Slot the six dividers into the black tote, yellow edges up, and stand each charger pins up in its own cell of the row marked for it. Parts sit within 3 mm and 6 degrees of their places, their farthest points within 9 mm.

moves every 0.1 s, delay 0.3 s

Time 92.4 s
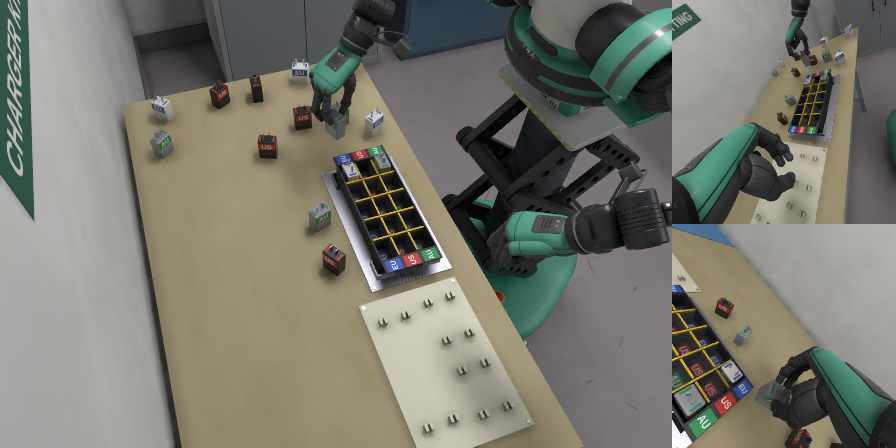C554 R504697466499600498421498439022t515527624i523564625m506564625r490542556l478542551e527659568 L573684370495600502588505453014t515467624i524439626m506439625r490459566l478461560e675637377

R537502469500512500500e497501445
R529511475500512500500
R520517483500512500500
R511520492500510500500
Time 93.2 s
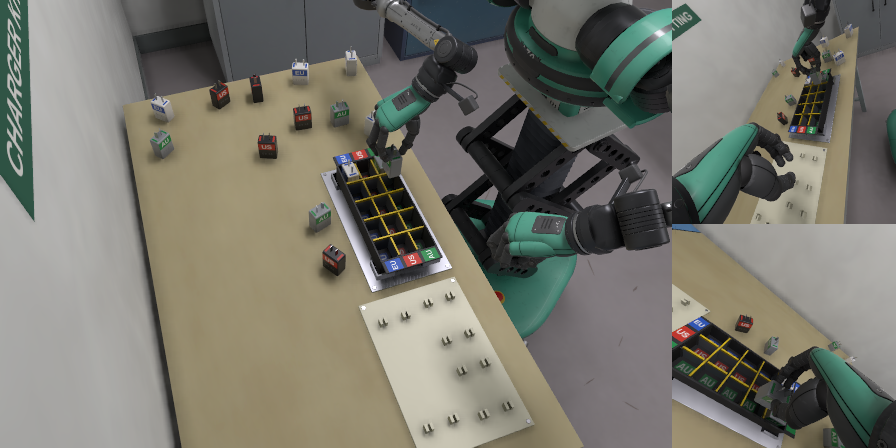C554 R531701443498600499404498472022t515527624i523564625m506564625r490542556l478542551e523662530 L573684370495600502588505453014t515467624i524439626m506439625r490459566l478461560e675637377

hold
R501505500501500499500
R501512500
R501518500501500500500
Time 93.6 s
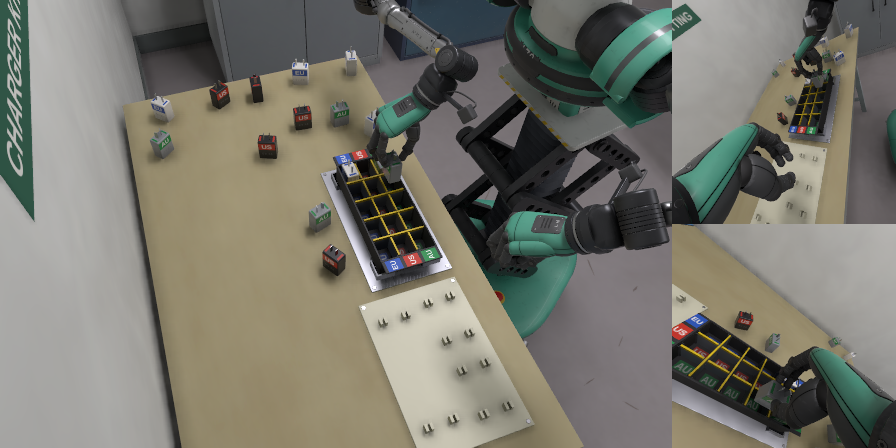C554 R531704443498600499404498474022t515527624i523564625m506564625r490542556l478542551e523663530 L573684370495600502588505453014t515467624i524439626m506439625r490459566l478461560e675637377

R501520500e501506500
R501520500e501505501
R501518501
R501514501
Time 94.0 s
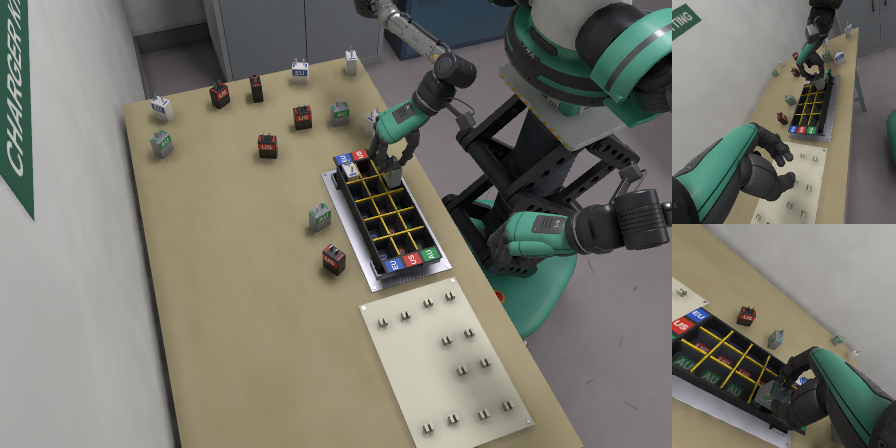C554 R532708443499600500404499474022t515527624i523564625m506564625r490542556l478542551e524665529 L573684370495600502588505453014t515467624i524439626m506439625r490459566l478461560e675637377

R501510500t500509498i500496499m500495498r500501500
R500507500t500503500i500499500m500498500
Rt500499500i500501500m500501500r500499500
Rt500499500i500501500r500499500
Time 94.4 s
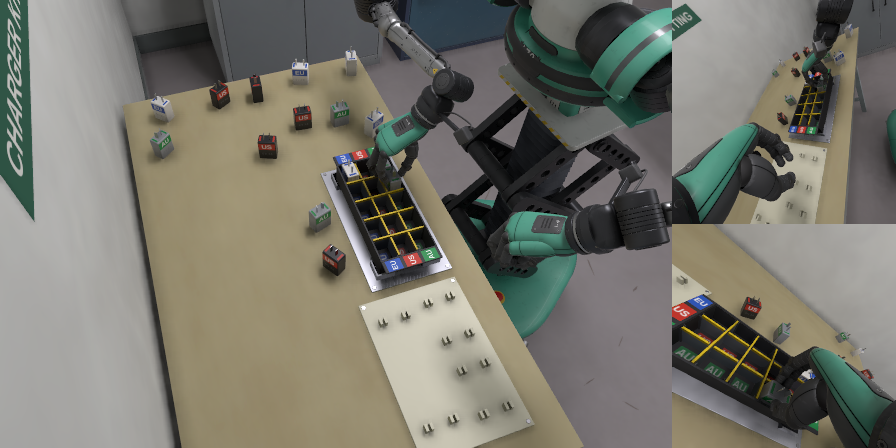C554 R532716443498600500404499474022t515527624i523564625m506564625r490542556l478542551e524668530 L573684370495600502588505453014t515467624i524439626m506439625r490459566l478461560e675637377

Rt500498500i500502500m500502500
R500500500t500498500i500503500m500503500
Rt500496500i500504500m500504500
Rt500498500i500504500m500504500r500499502l500499501
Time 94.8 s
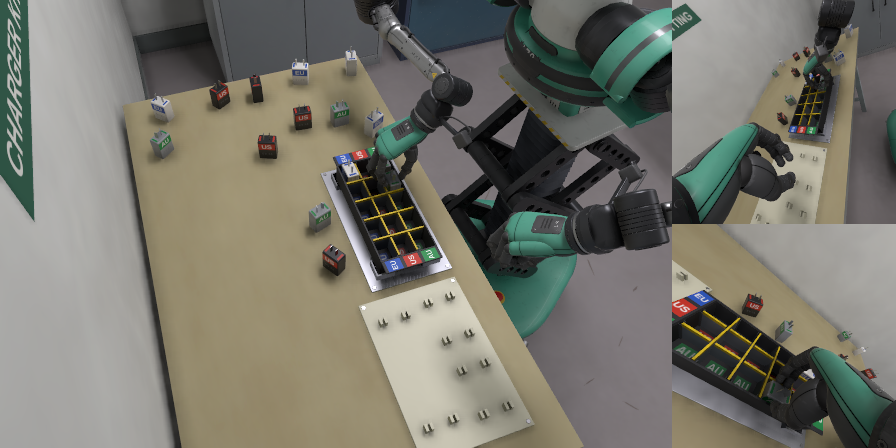C554 R532718443498600500404499474025t515525625i523565625m506566625r490541556l478542551e525669530 L573684370495600502588505453014t515467624i524439626m506439625r490459566l478461560e675637377

Ri500503500r500499506l501498505
R501498500i500502500r500499505l500499504
R501491500l500499503
R500483502500501500500t500499500i500502500m500502500r500500502l500500502
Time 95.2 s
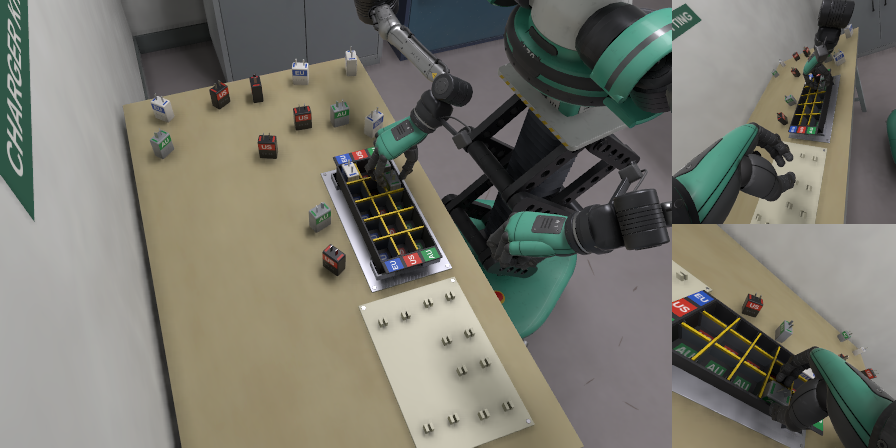C554 R532718443498600500404499474032t515522625i524569625m506570625r490541557l478541551e525669530 L573684370495600502588505453014t515467624i524439626m506439625r490459566l478461560e675637377

R499480509500507500500r500500502
R498481518500513500500r500500502l501500502e498493503
R498486525500516500500t500499500r500500502e496485507
R497491529500518500500r500500502l500500502e495479510
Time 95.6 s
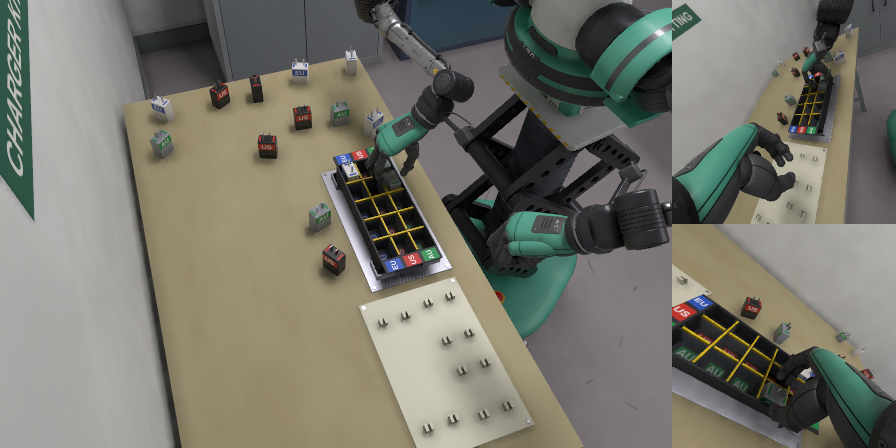C554 R532715443498600500403498474034t515522625i524571625m506571625r490540562l478540556e524668530 L573684370495600502588505453014t515467624i524439626m506439625r490459566l478461560e675637377

R497495530500518500500r500500502l500500502e495477511
R497497531501517500500e496477512
R497498531501517499500r500500501e497478513
R497498531501518500500e498477513
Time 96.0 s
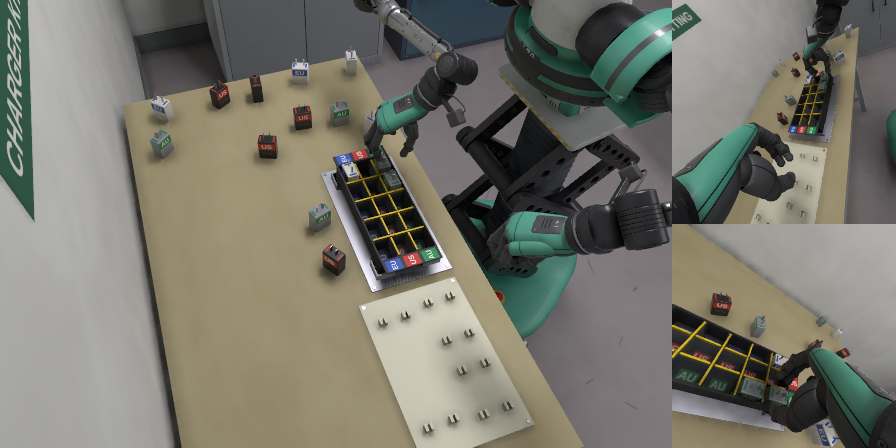C554 R531708453498600500400498496036t515521625i524572626m506573626r490540564l479540558e523662533 L573684370495600502588505453014t515467624i524439626m506439625r490459566l478461560e675637377

R497500532501518500500e499478513
R498500532500517500500e501478514
R498501531500517500500e501478515
R497500531501518500500e502478514
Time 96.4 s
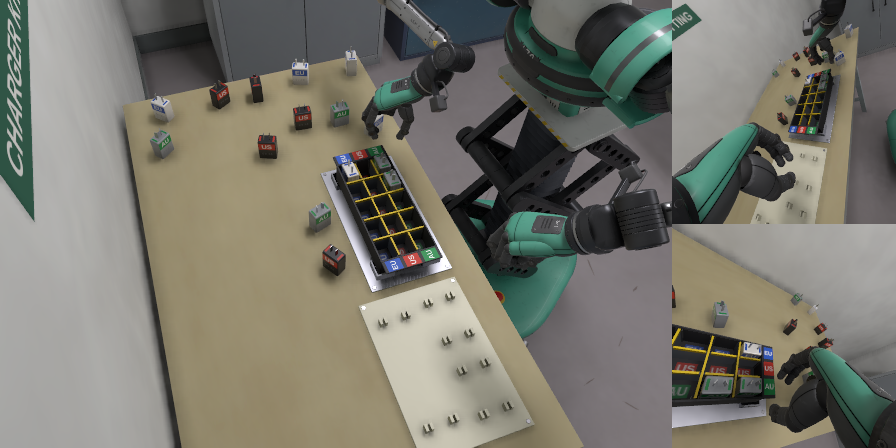C554 R530708466498600500402498522037t515521625i524572626m506573626r490540566l478539559e521653538 L573684370495600502588505453014t515467624i524439626m506439625r490459566l478461560e675637377

R497502530501518499500e503479513
R497502529500517499500e504480515
R498503527501517500500e504483510
R498503523501517500500e503487508
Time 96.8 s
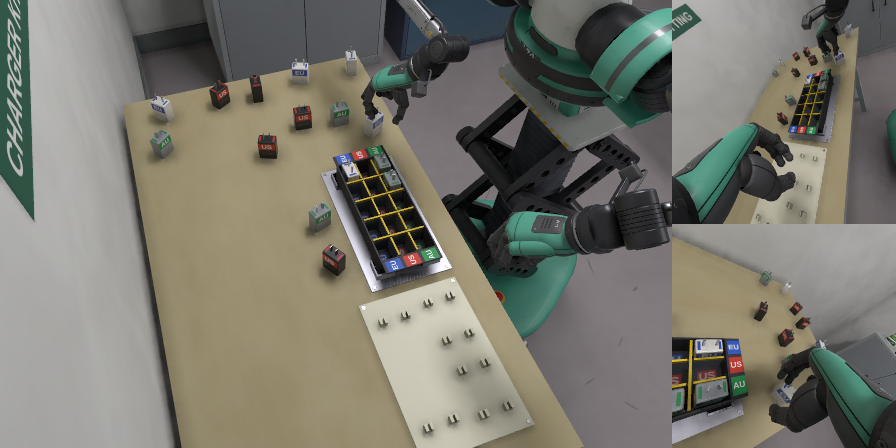C554 R529708478498600500410498543037t515521625i524572626m506573626r490540566l478539559e522643545 L573684370495600502588505453014t515467624i524439626m506439625r490459566l478461560e675637377

R499505518500513500500e503489506
R499508513500508500500e503489502
R499504507501504500500
hold
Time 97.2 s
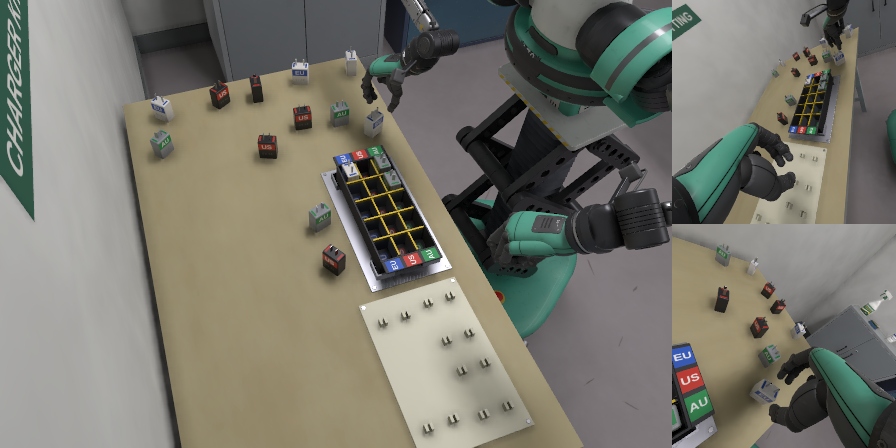C554 R528709491498600501426498567037t515521625i524572626m506573626r490540566l478540559e524636550 L573684370495600502588505453014t515467624i524439626m506439625r490459566l478461560e675637377

R500500500
R500500500500500500500
R499501499
R495507496
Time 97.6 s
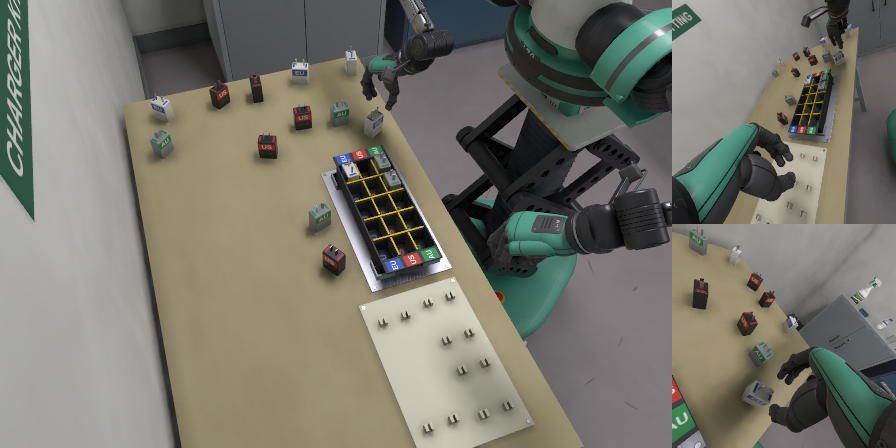C554 R528711495498600501431498573037t515521625i524572626m506573626r490540566l478540559e524633551 L573684370495600502588505453014t515467624i524439626m506439625r490459566l478461560e675637377

R491514492500501501500
R493517494
R497517498t500503500i500497500m500497500
R500513500t500506500i500495500m500495500
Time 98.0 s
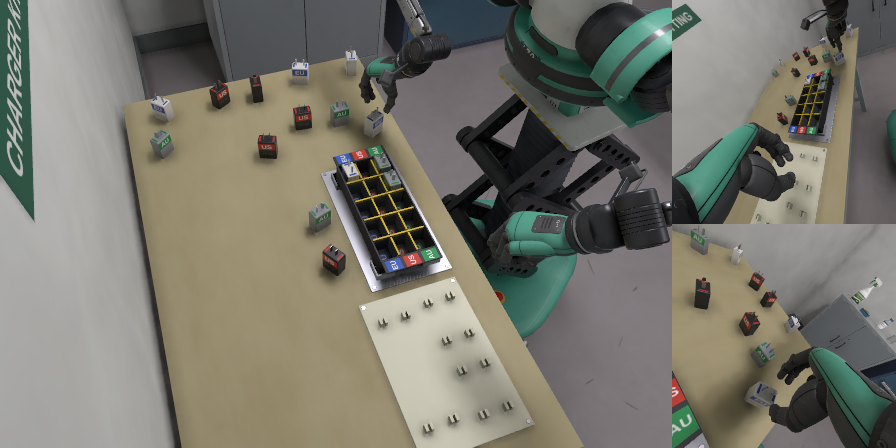C554 R526713494498600501432498573037t515521625i524572626m506573626r490540566l478540559e524634550 L573684370495600502588505453014t515467624i524439626m506439625r490459566l478461560e675637377

R500507501i500495500m500495500
R500503500t500505500i500495500m500495500
Rt500505500i500495500m500495500
R501500500t500502500i500494500m500497500
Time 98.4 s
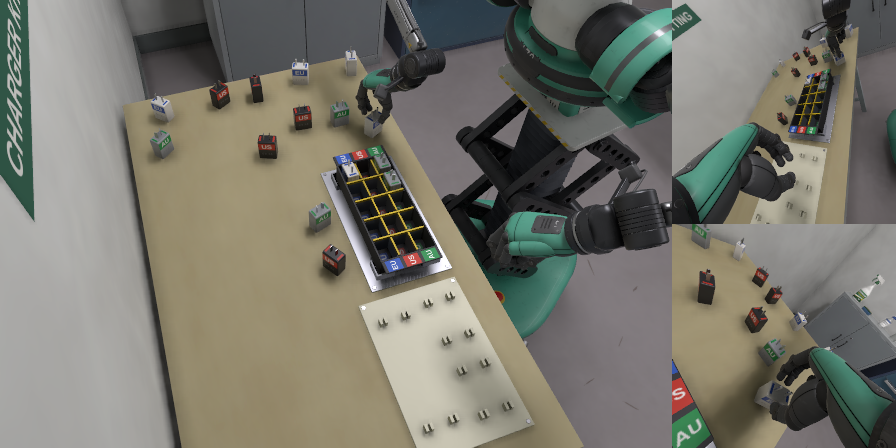C554 R525720492497600501432497574031t515524625i524570626m506570626r490540566l478540559e523638547 L573684370495600502588505453014t515467624i524439626m506439625r490459566l478461560e675637377

Rt500502499i500499499m500498499
Rt501507498i500498499m500497498r500500499l501500499
Rt501512497i499497499m500495498r500500497l501500497
Rt501513497i499495499
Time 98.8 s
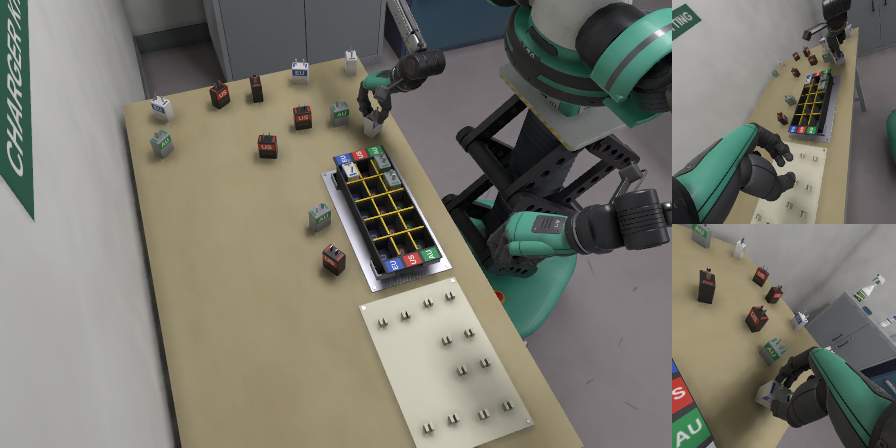C554 R525720492497600501432497573024t515527625i524564626m506566626r490540566l478540559e523638547 L573684370495600502588505453014t515467624i524439626m506439625r490459566l478461560e675637377

Ri499494498m500494498r500500497
R500498499r500500497l500500498
R499490497500497500500l500500498
R498481492500493500500r500500497l500501498
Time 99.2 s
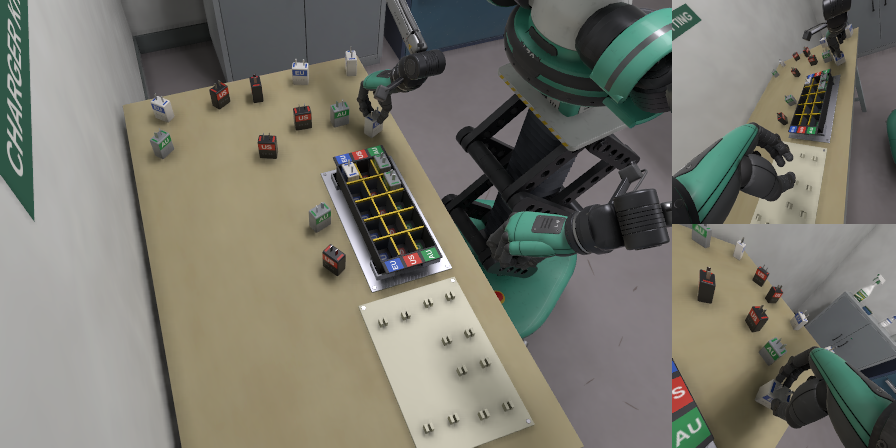C554 R525720492497600501432497573022t515529624i524565626m506566625r490540563l479540557e523638547 L573684370495600502588505453014t515467624i524439626m506439625r490459566l478461560e675637377

R497476482500488500500e503482496
R495474472500484500500r500501497l500501498
R493475465500482500500
R492477462499481500500
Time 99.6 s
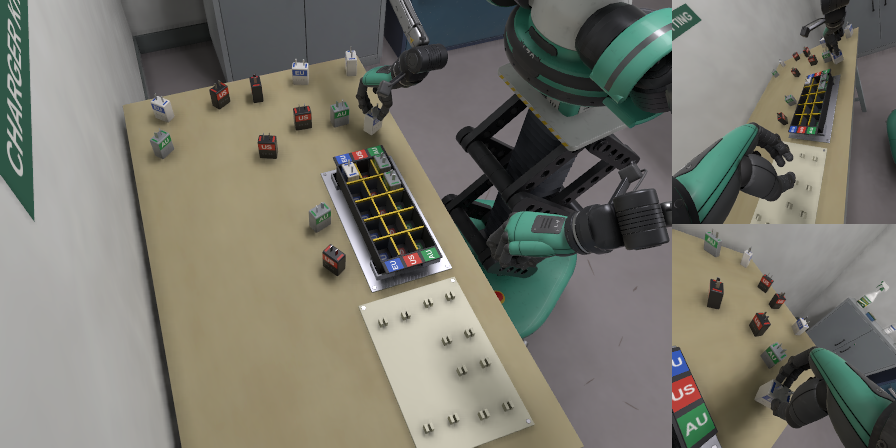C554 R524715490497600501427497568022t515528624i524565625m506566625r490540560l479540554e523636547 L573684370495600502588505453014t515467624i524439626m506439625r490459566l478461560e675637377

R492478460499481500500r500501498l500501498
R492479459499481500500
R492480459500481500500e504490483
R492482459500481501500r499502499e505490482
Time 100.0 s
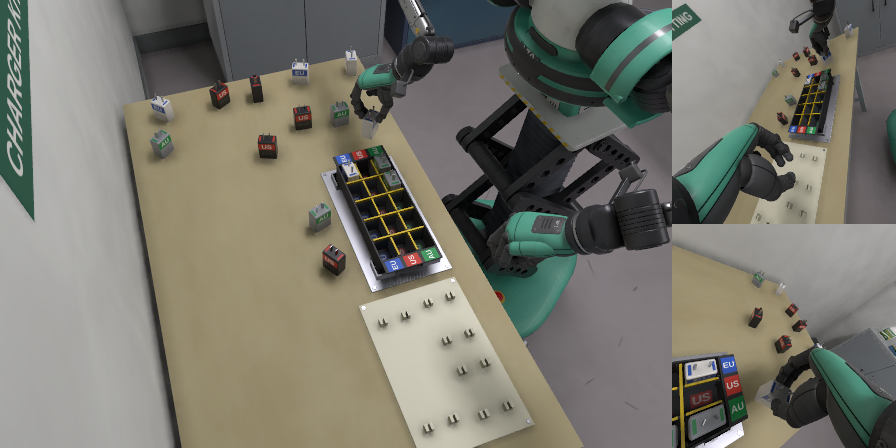C554 R521705474498600500411498546022t515528624i524565625m506566625r490541558l478541553e525630541 L573684370495600502588505453014t515467624i524439626m506439625r490459566l478461560e675637377

R492485457499481501500
R492490457499482500500
R492497460499482500500
R493506465499481500500
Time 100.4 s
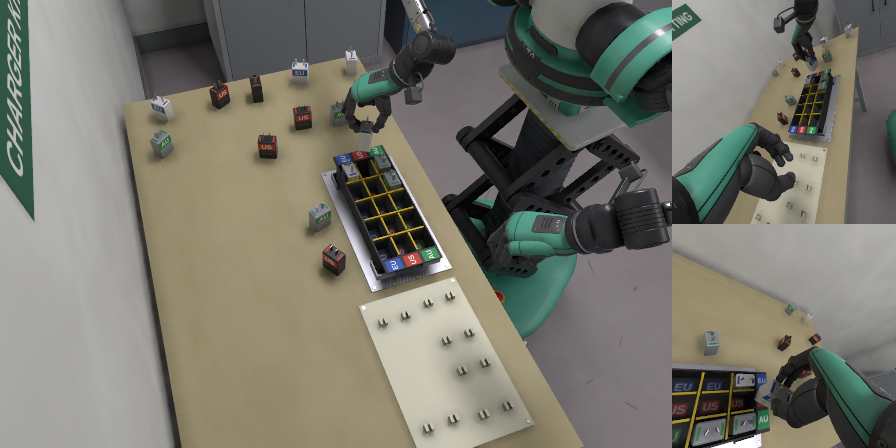C554 R518697457498600500402498519022t515528624i524565625m506566625r490542556l478542551e526626533 L573684370495600502588505453014t515467624i524439626m506439625r490459566l478461560e675637377

R496514476499481500500e499507493
R498518486499482500500
R499517494499486500500
R500514499499491500500
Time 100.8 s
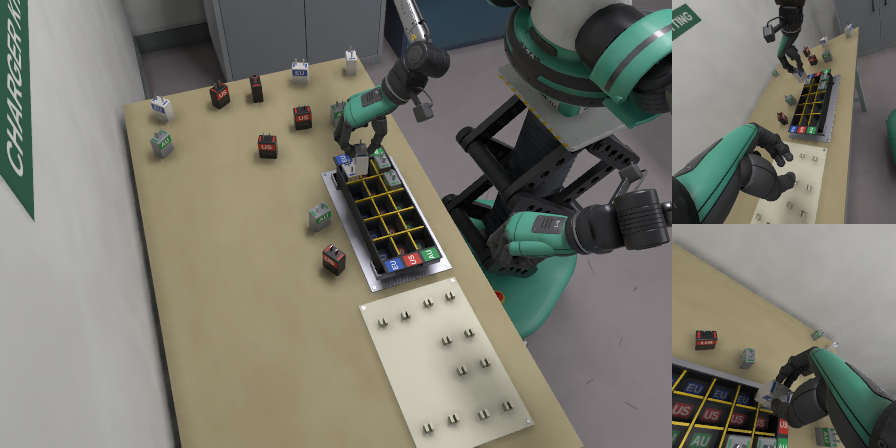C554 R515696441498600500400498495022t515528624i524565625m506566625r490543556l478542551e527628526 L573684370495600502588505453014t515467624i524439626m506439625r490459566l478461560e675637377

R500508501499495500500
hold
hold
hold
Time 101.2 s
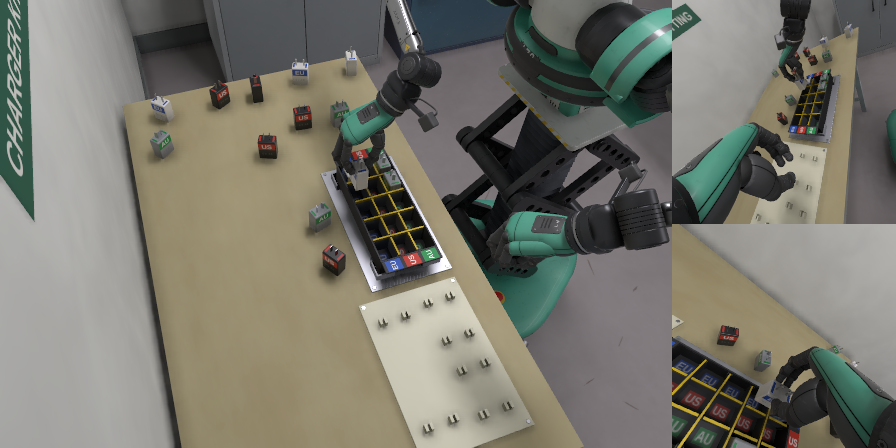C554 R514702437498600499403498474022t515528624i524565625m506566625r490543556l478542551e526631526 L573684370495600502588505453014t515467624i524439626m506439625r490459566l478461560e675637377

R501506499501501500500
R502513498502502500500
R502518498
R501521500
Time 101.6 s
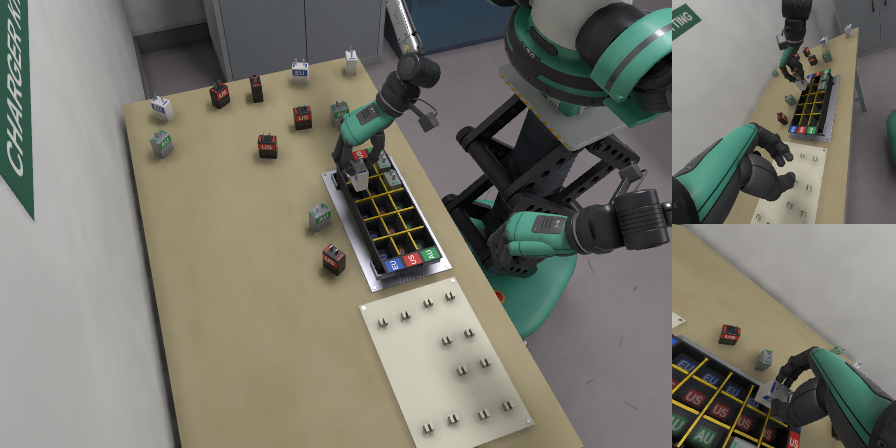C554 R514704437498600499404498473022t515528624i524565625m506566625r490543556l478542551e526631527 L573684370495600502588505453014t515467624i524439626m506439625r490459566l478461560e675637377

R500521501e499508496
R499518500e500506495
R500514500
R500510500t500509498i500496500m500496499
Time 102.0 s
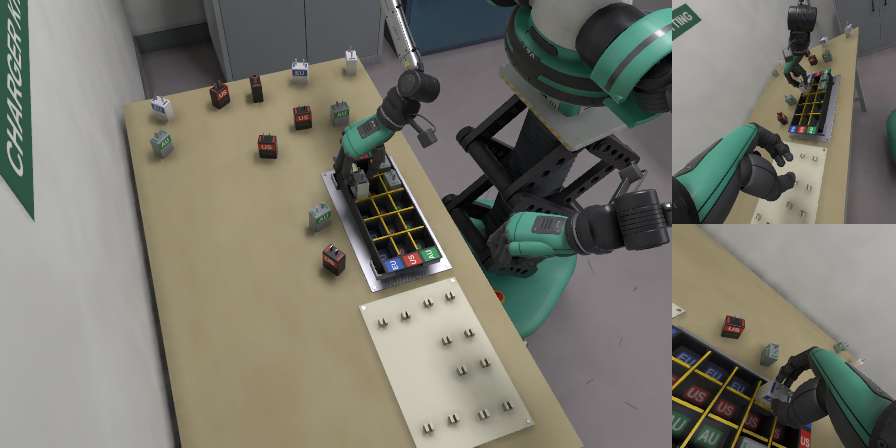C554 R515712437498600500403498474022t515528624i524565625m506566625r490543556l478542551e525635524 L573684370495600502588505453014t515467624i524439626m506439625r490459566l478461560e675637377

R500506500t500503500i500499500m500498500
R500503500t500499500i500501500m500501500
Rt500499500
Rt500498500i500502500m500502500
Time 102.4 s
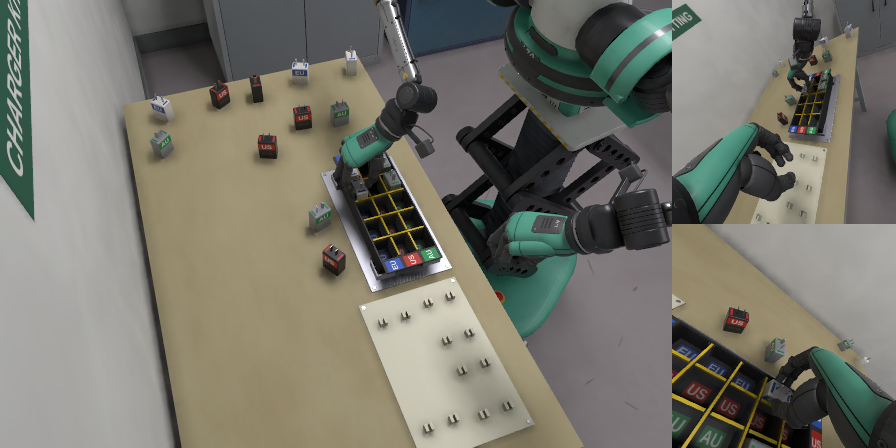C554 R515717437498600500403498474022t515528624i524565625m506566625r490543556l478542551e525638522 L573684370495600502588505453014t515467624i524439626m506439625r490459566l478461560e675637377

Rt500498500i500503500m500503500
Rt500496500i500504500m500504500
Rr500499501l500500501
Rr500499502l500500503
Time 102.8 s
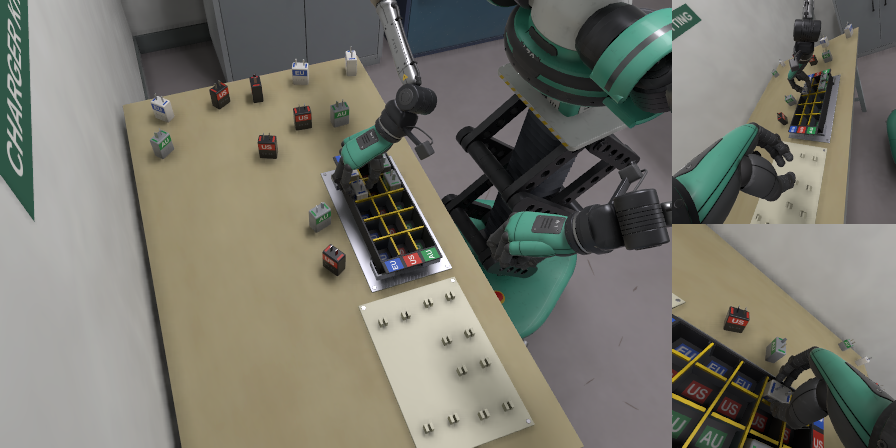C554 R515718437498600500403498474026t515526625i524566625m507567626r490543556l478542551e525638522 L573684370495600502588505453014t515467624i524439626m506439625r490459566l478461560e675637377

R500497501i500501500r500498506l501498505
R500483500r500499504l501497504
R498470499500499500500t500498500i500502500m500501500l501498504
R489470494501495497500t500496500i500505500m500504500r500498503l501499504
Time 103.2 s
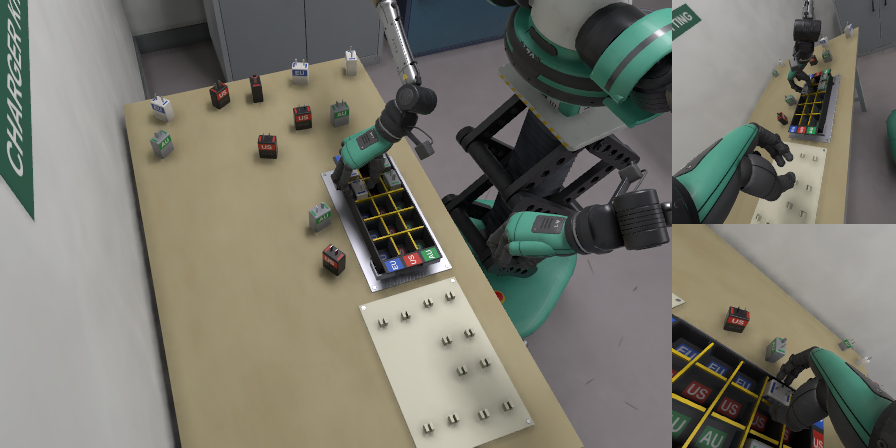C554 R515718437498600500403498474033t515523625i524570625m507571626r490542557l478542553e525638522 L573684370495600502588505453014t515467624i524439626m506439625r490459566l478461560e675637377

R479479489502490493500i500504500r500498503l500500502e500494506
R471491485503488492500r500499503l500500502
R467501482503487493500
R468507482503487493500
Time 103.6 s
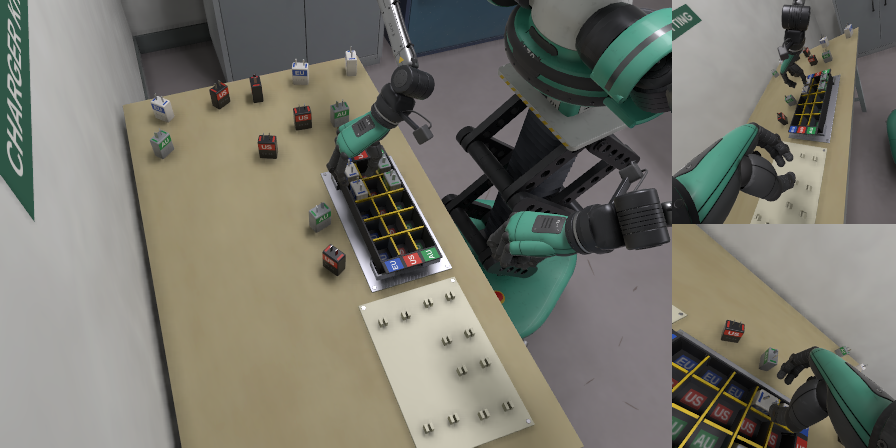C554 R512708435501600501405502469039t515520625i524574625m507574626r490540563l479539558e525635524 L573684370495600502588505453014t515467624i524439626m506439625r490459566l478461560e675637377

R471508484502488493500r500501501
R476506487502491495500r500501501
R482505490501494497500r500501501
R490503495501497499500
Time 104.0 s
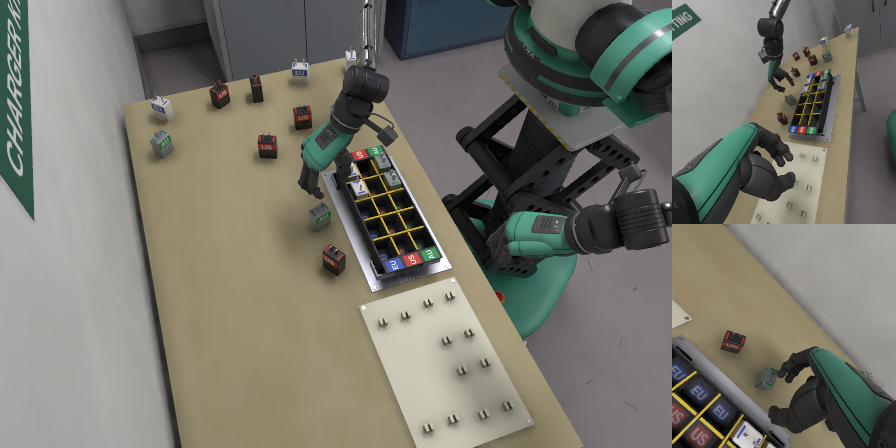C554 R499708428513599508413515452041t515519625i524575625m507575626r490539565l478539559e525639521 L573684370495600502588505453014t515467624i524439626m506439625r490459566l478461560e675637377

R496502499500499500500
R500500500
hold
hold
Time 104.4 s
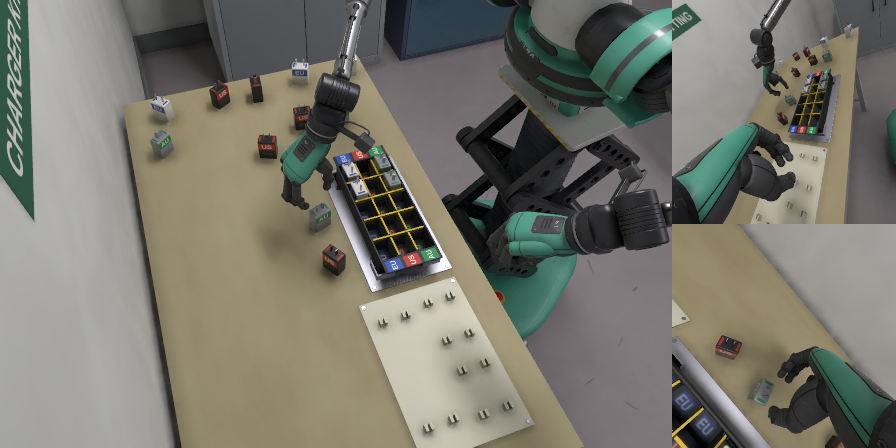C554 R492710425517598511418520446042t515519625i524575625m507575626r490540566l478539560e526644516 L573684370495600502588505453014t515467624i524439626m506439625r490459566l478461560e675637377

hold
R502507495500501500500
R503514492500502500500e504504488
R503518494
R501517498500501500500t500504500i500497500m500496500
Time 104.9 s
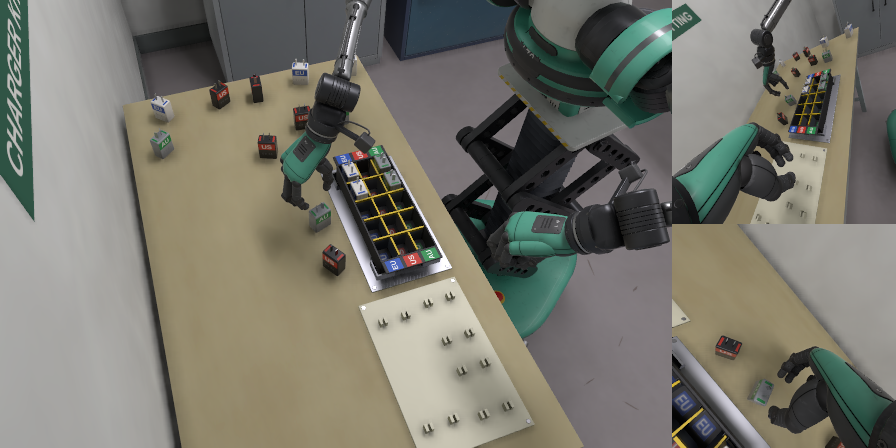C554 R492710425516598510418519446042t515519625i524575625m507575626r490540566l478539560e526645516 L573684370495600502588505453014t515467624i524439626m506439625r490459566l478461560e675637377

R500513501t500506500i500495500m500494500
R500507501t500506500i500495500m500494500
R501503500t500505500i500495500m500494500
R501501500t500505500i500495500m500494500
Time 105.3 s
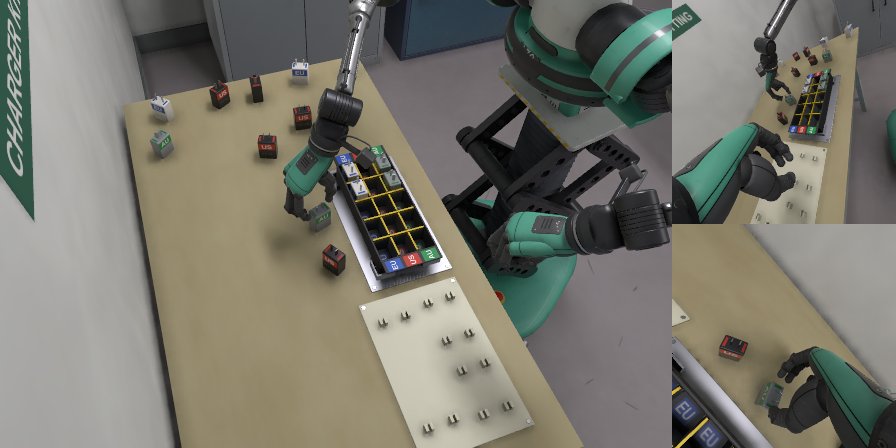C554 R493717422517598510417520448040t515519625i524574625m507574626r490540566l478539560e527647512 L573684370495600502588505453014t515467624i524439626m506439625r490459566l478461560e675637377

Rt500501500i500495500m500499500
Ri500497500
Rt501506498m500497498
Rt501511497i499497499m499494498r500500498l501500498
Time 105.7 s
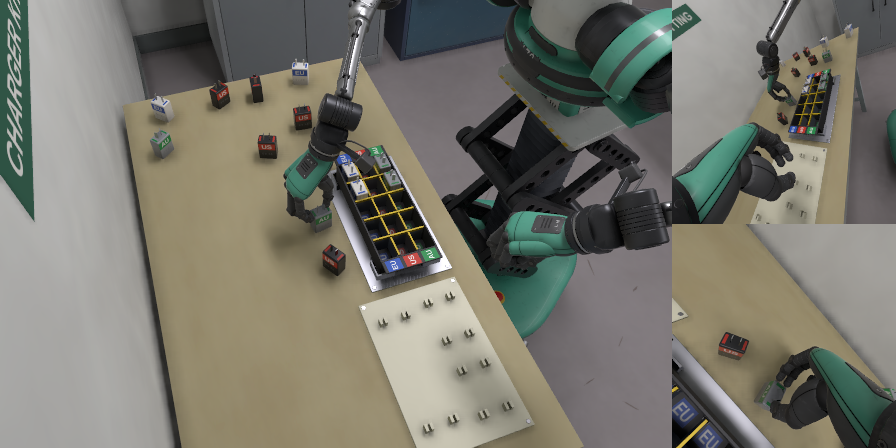C554 R493719422517598510417520448027t515526625i524568626m507567626r490540566l478539560e527648512 L573684370495600502588505453014t515467624i524439626m506439625r490459566l478461560e675637377

Rt501514497i499495498m499493498r500500497
Rt501512497l501501497
R500498500500499500500i499494498r500500497
R500490500500497500500r500500497l501500498
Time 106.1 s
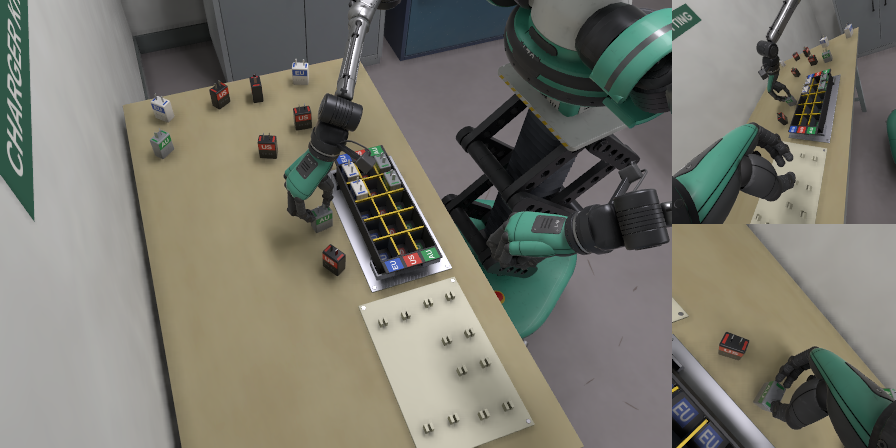C554 R493719422517598510417520448024t515527624i524567626m506565625r490540565l479539559e527648512 L573684370495600502588505453014t515467624i524439626m506439625r490459566l478461560e675637377

R501480500500494500500l500500498
R503473500500488500500r500500497l500500498
R506471501500483500500
R511472502500481500500t500511497r500501497l500501498
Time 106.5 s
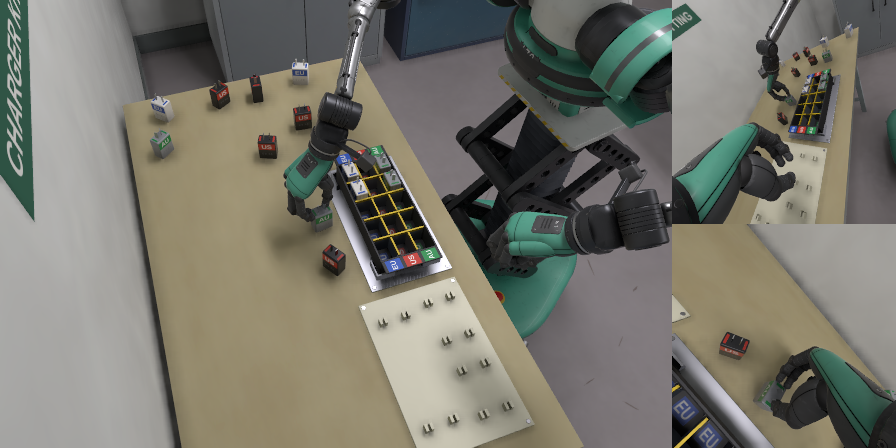C554 R493718422517598510418520447023t515528624i524567625m506565625r490540562l479540556e527648512 L573684370495600502588505453014t515467624i524439626m506439625r490459566l478461560e675637377

R514474502500481500500e497489510
R520476502500481500500e498488511
R525480503500481499500r500501498l500501498e498490512
R528484504500481499500
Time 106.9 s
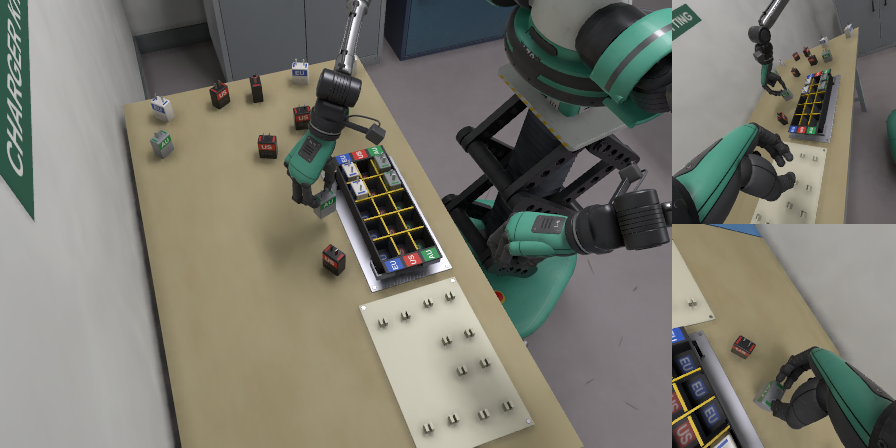C554 R495707423514598514430520432023t515528624i524567625m506565625r490540559l479540554e526644517 L573684370495600502588505453014t515467624i524439626m506439625r490459566l478461560e675637377

R530490505500481499500
R531493505500482500500r499502499
R532497505500481500500
R532499505500481499500
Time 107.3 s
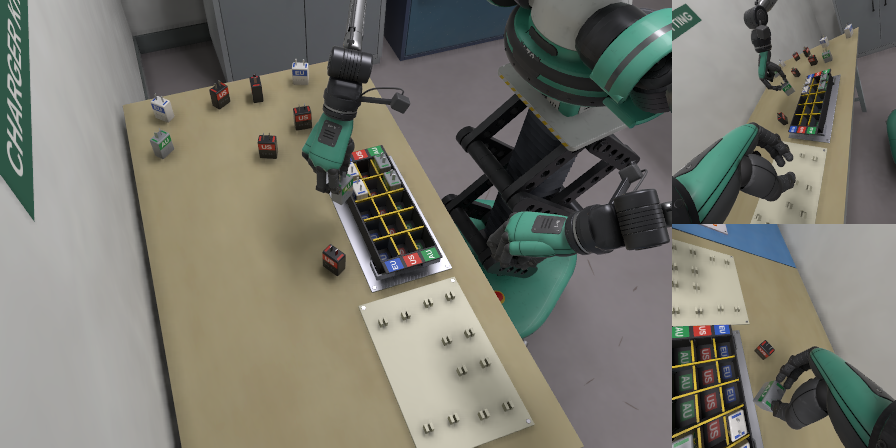C554 R506697424509598518455520413023t515528624i523567625m506565625r490542556l478542551e525640522 L573684370495600502588505453014t515467624i524439626m506439625r490459566l478461560e675637377

R532500505500481499500
R530502505500481499500e499502504
R528504504500481499500
R524505503500481500500
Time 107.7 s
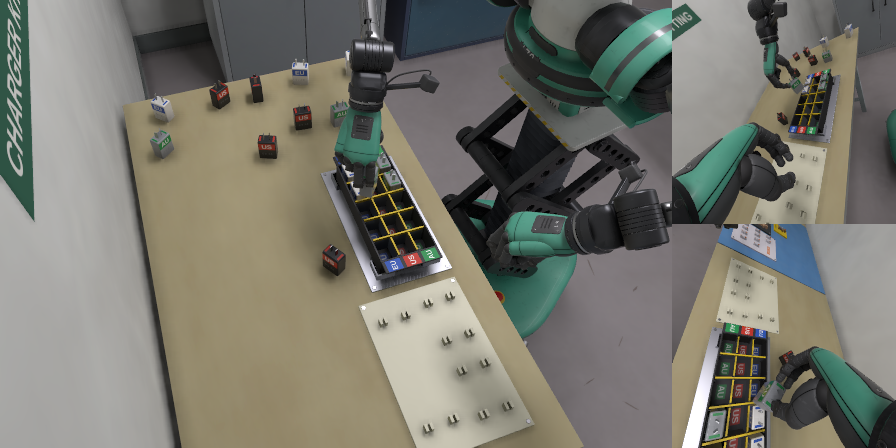C554 R518695426504598519478519404023t515528624i523567625m506565625r490543555l478542551e524640526 L573684370495600502588505453014t515467624i524439626m506439625r490459566l478461560e675637377

R520507503500481500500
R515508503500482499500
R511509502500482499500
R506509502500486500500
